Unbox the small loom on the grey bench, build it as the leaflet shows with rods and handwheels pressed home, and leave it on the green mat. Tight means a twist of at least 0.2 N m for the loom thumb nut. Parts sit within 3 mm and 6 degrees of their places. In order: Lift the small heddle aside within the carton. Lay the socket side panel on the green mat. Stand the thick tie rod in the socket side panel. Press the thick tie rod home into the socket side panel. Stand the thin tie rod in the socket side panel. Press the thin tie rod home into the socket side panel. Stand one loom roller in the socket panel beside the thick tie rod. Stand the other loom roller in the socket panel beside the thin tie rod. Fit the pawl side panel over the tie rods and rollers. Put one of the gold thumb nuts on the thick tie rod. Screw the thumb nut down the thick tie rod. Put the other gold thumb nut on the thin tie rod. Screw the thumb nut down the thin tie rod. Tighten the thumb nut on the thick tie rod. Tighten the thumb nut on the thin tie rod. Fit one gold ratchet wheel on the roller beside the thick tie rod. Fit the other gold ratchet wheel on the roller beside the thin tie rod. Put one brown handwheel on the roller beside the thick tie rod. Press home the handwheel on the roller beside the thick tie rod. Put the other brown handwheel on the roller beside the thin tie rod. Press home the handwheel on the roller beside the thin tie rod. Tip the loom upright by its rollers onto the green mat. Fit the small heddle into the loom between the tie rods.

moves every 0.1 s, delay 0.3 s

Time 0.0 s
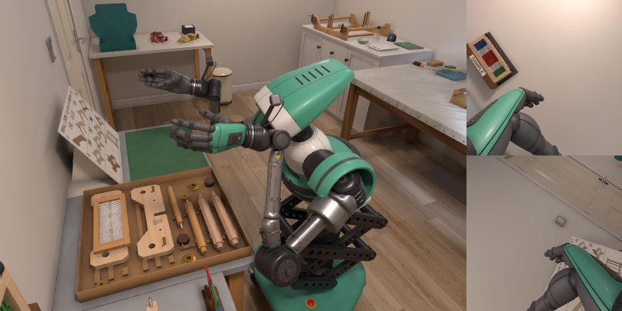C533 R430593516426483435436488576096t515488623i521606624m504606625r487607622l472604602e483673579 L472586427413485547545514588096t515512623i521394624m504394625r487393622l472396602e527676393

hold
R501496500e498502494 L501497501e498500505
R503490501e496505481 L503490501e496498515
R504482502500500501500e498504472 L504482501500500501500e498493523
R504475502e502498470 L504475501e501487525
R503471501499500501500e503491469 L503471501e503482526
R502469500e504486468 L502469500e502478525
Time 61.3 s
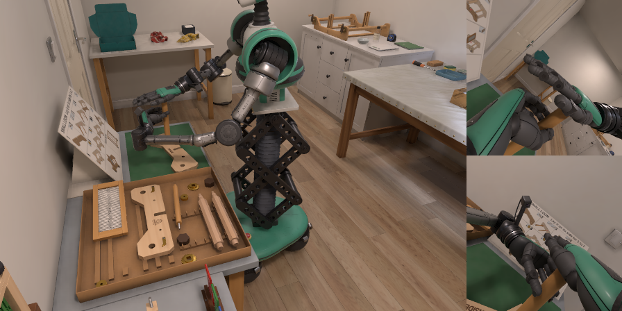C533 R420646559460589476423453457030t555604574i527643597m504654602r482645598l460621588e471634664 L425645562566502575575503434018t514472625i521439625m504438625r487439621l472441609e494641509

hold
R502503500499500502500
R501503500
R501500501500500502500
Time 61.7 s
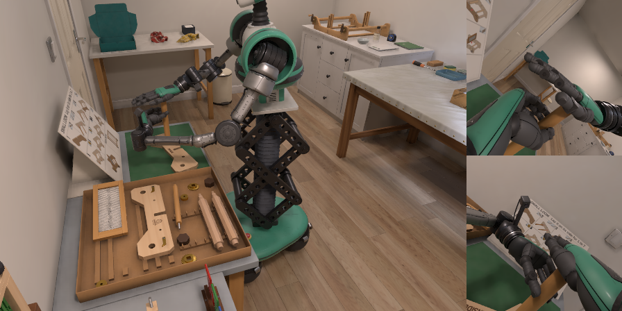C533 R419646559460589477422454457030t555604574i527643597m504654602r482645598l460621588e470635663 L425646562566502575575503434018t516471624i521438625m504438625r488438621l472441609e494641509

R501490501
R501483500
R501485500
Rl500499500
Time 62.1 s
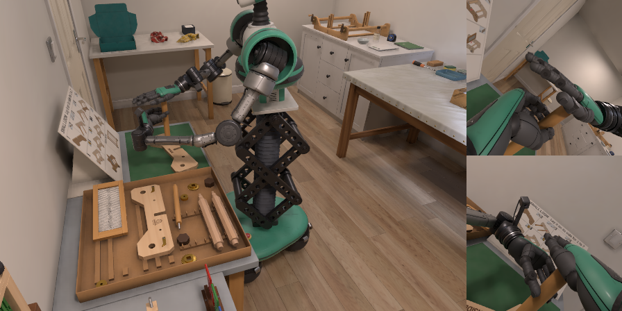C533 R420644559460589477423454457030t555604574i527643597m504654602r482645598l460621588e470634663 L425646562566502575575503434018t516471624i521438625m504438625r488438621l472441609e494641509

R500499500
hold
Rl499504495 Lt505483495i500510497m500504499
Lt501496499i500502499m500501499r500501500
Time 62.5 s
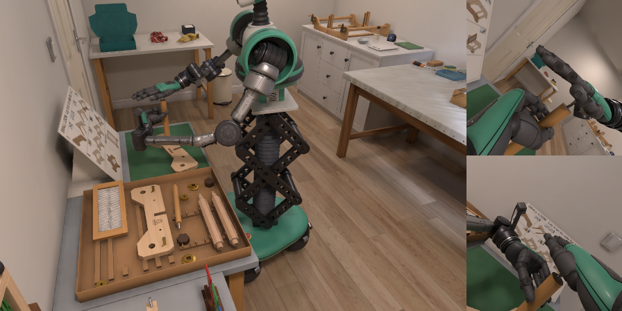C533 R420641559459588477423453457030t555604574i527643597m504654602r482645598l461619590e469634663 L425646562566502575575503434018t516471624i521438625m504437625r488438621l472441609e494641509

Lt500501500i500499500m500499500r500499500l500499500
Lt500501500i499499500m500498500r500498500l500498500
Lt501501500i500498500m500498500r500497500l500497500
Lt501502500i500498500m500497500r500497500l500497500
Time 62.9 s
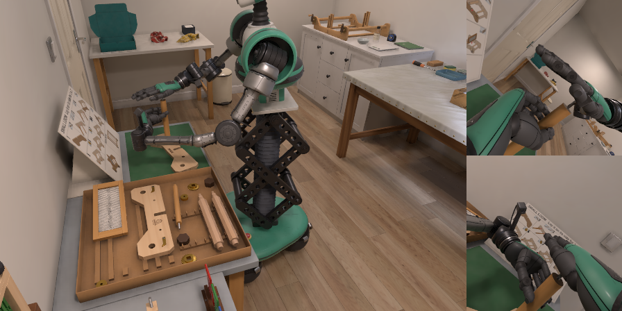C533 R420641559459588477423453457030t555604574i527643597m504654602r482645598l460620589e469634663 L425646562566502575575503434022t515473624i521436626m504436625r488437621l472441609e494641509

Lt500506500i500493500m500493500r500493500l500491500
Lt500506500i500493500r500493500l500490500
Lt499504500l500490500
Ll500494500
Lr500499500
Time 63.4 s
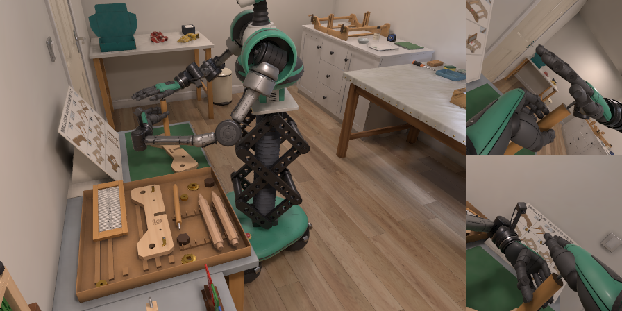C533 R420641559459588477423453457030t555604574i527643597m504654602r482645598l460620588e469634663 L425646562566502575575503434033t516478625i521430626m504429625r488430621l472431609e494641509

hold
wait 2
R500491500 L492498492
R500483500l500502497 L484495482
R500480500 L476486474
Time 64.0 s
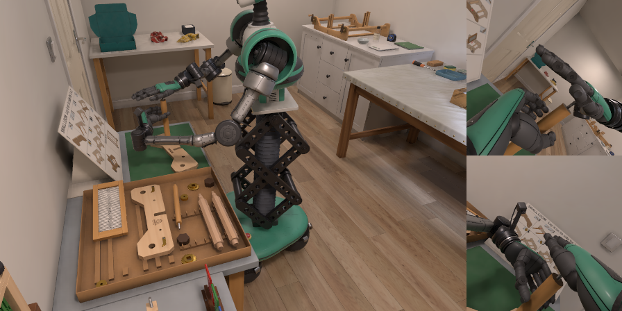C533 R420641559459588477423453457030t555604574i527643597m504654602r482645598l460621588e469634663 L425646562566502575575503434037t515479625i521428626m504428625r488427621l472425609e494641509

R500485500 L475477473
R500490500 L483461481
L493450492
L500446499
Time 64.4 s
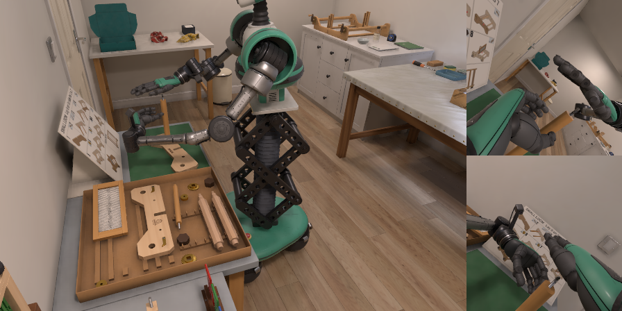C533 R420634559459588477423453457030t555604574i527643597m504654602r482645598l461620588e467632661 L416641553566502575575503434037t515479625i521428626m504428625r488427621l472425609e485634508

L501451501
L501462500
Rm500498503 L500472500
Rt499500501m501496506 L500482500
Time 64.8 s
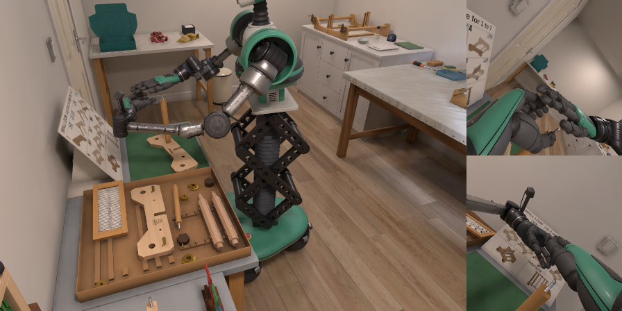C533 R420633559458588477423452457031t555604574i527643597m504657598r482645598l461620588e467632661 L415621551566502575575502434037t515479625i521428626m504428625r488427621l472425609e484631505

Rm501493511 Lt505499500
Rt499499503m501491513 L500494500t508499501
Rt500499503m501489514 Lt509499501i502500500
R500510501t501498504m501488516e498497500 Lt510499501
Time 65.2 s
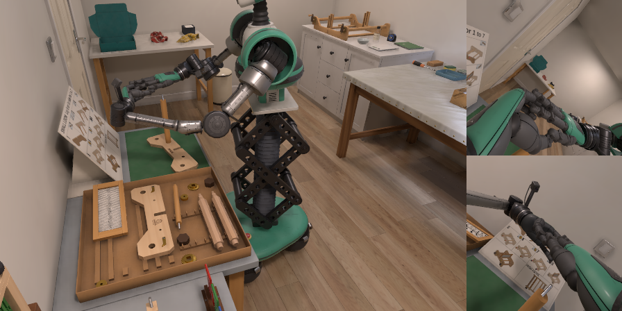C533 R420630559456586475425449458033t555605572i527643597m504663589r482645598l461620588e467632661 L415614551566501575575502434036t509479624i519428625m504428625r488427621l472425609e483630505

R500502501m501486518e495495497 Lt512500500i503500500
R500492500t502497504m501484520e492493494 Lt513500500
R500481500m500483519e489490490 L500497500499500501500t512500500
R500475499t502497503m500483518e487488489 Li502499500
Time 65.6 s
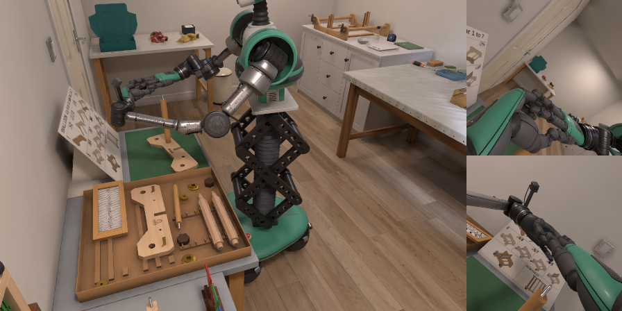C533 R420629559456586475424449458032t555605572i527643597m504661591r482645598l461621588e466631661 L415614551566501575575502434035t511478624i520428625m504428625r488427621l472425609e483630505

R500475499502500498500t502498502m501486514
R500480499t500500499m501488510 Lt496500500
R500487500t499502498m501491507 Lt494500500
Rm500505496 Lt494500500i499499500
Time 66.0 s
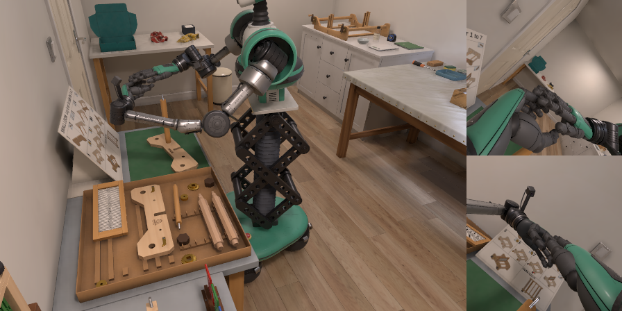C533 R419620559458588477423452457027t557602576i527643597m504646610r482645598l461621588e462627658 L415613551566501575575503434035t522478624i522428625m504428625r488427621l472425609e483630505

Rt499501499m500512490 Li498500500
Rm500512490 Lt498501500
Rm500507493 B500501499
B499505489
